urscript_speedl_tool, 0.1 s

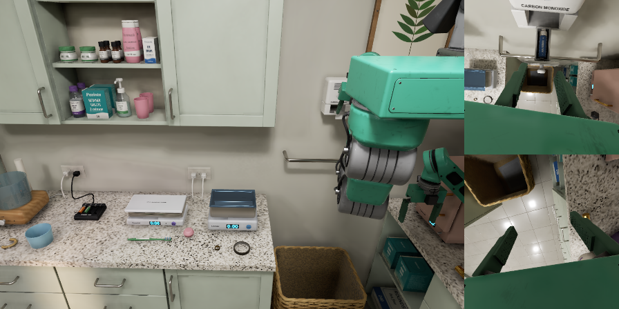R 693 688 871, 0 100 0, 100 0 -2, 104. L 458 360 1127, 1 85 52, 98 10 -19, 51. Base. Camera 1668, 0 44 90, 100 0 0

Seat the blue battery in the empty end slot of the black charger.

speedl(in_tool([0.000, 0.000, 0.000, 0.00, 0.00, 0.00]), a=5) # right
rq_move(0) # right
speedl(in_tool([0.009, -0.006, -0.008, -0.10, -0.11, 0.69]), a=5) # left
rq_move(101) # left
set_base([0.000, 0.000, 0.00])
